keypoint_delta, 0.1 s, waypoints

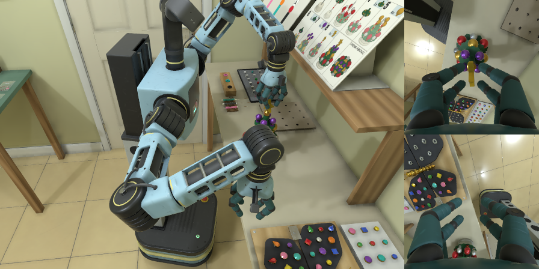R 122 596 398, 0 100 0, -99 0 17, 32, tips 19 -24 131, 19 24 131, -19 23 131, -19 -24 131. L 242 547 814, 0 100 0, 91 0 42, 22, tips 19 19 131, 19 -19 131, -19 -19 131, -19 19 131. Base. Camera 1601, 0 65 76, 100 0 0

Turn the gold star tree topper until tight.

R500500499496500503505500501t500501500i500500500m500500500r500500500 L500507500497499467505499533i500501500m500500500r500500500 B501500500
